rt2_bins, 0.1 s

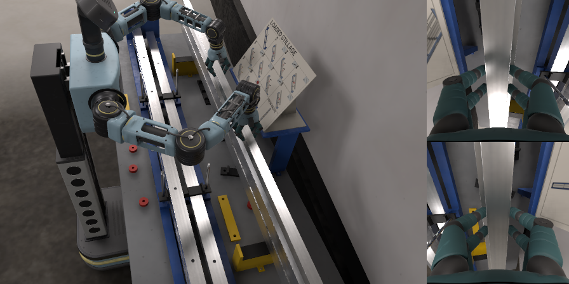R 581 -206 293, 15 0 -99, 99 1 15, 29, tips 19 -22 130, 19 23 131, -19 23 131, -19 -22 130. L 577 214 291, 14 1 -99, -99 -1 -14, 29, tips 19 22 131, 19 -23 131, -19 -23 131, -19 22 130. Base. Camera 136 -1065 1265, 23 64 -74, 96 -25 8

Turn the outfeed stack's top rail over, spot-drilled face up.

0 128 128 126 129 113 128 222 128 128 128 128 128 128 128 128 128 128 128 128 129 128 126 127 113 128 223 128 128 128 128 128 128 128 128 128 128 128 128 128 128 128
